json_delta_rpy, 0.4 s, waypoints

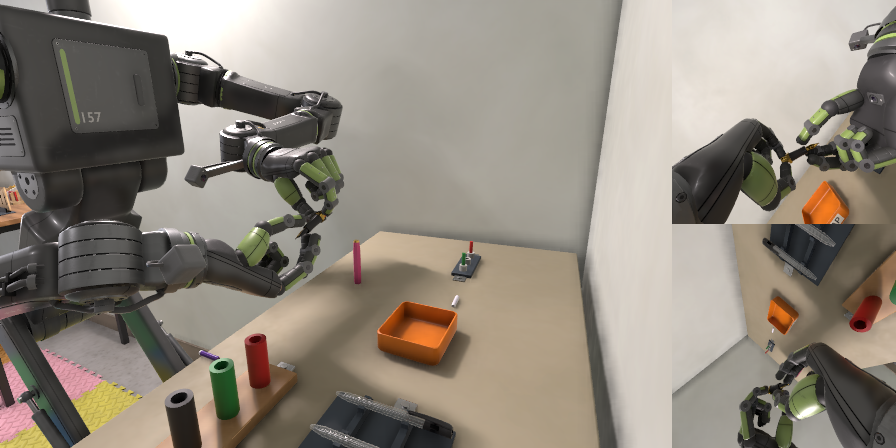R 518 -50 948, 18 91 36, 28 30 -91, 14, tips 16 34 123, 23 63 124, 6 63 124, -10 40 65, -21 39 59. L 536 -5 955, 65 -1 -76, -71 36 -61, 0, tips 19 -35 106, 19 -55 108, 6 -45 63, -10 -43 56, -22 -41 51. Base. Camera 786 -435 1087, -47 84 -27, 88 48 -4

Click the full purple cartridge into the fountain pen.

{"right": {"position": {"x": 3.4, "y": 16.2, "z": 6.3}, "rotation": {"roll": 0.1, "pitch": 0.0, "yaw": 0.0}, "grip": 0.23, "thumb": {"thumb_x": -1.2, "thumb_y": -5.7, "thumb_z": 2.3}, "index": {"index_x": -0.2, "index_y": 1.9, "index_z": 1.4}, "middle": {"middle_x": 0.0, "middle_y": 2.6, "middle_z": 0.8}, "ring": {"ring_x": 0.0, "ring_y": 0.0, "ring_z": 1.1}, "little": {"little_x": 0.1, "little_y": 0.0, "little_z": 1.0}}, "left": {"position": {"x": 0.2, "y": -0.2, "z": 0.1}, "thumb": {"thumb_x": -1.0, "thumb_y": -5.0, "thumb_z": -2.0}, "index": {"index_x": 1.0, "index_y": 6.0, "index_z": -4.0}, "middle": {"middle_x": 0.0, "middle_y": 0.0, "middle_z": -0.1}, "ring": {"ring_x": -0.2, "ring_y": 0.1, "ring_z": -0.3}, "little": {"little_x": 0.7, "little_y": 0.8, "little_z": 0.6}}, "base": {"forward": 0.0, "left": 0.1, "turn_left": 0.0}}
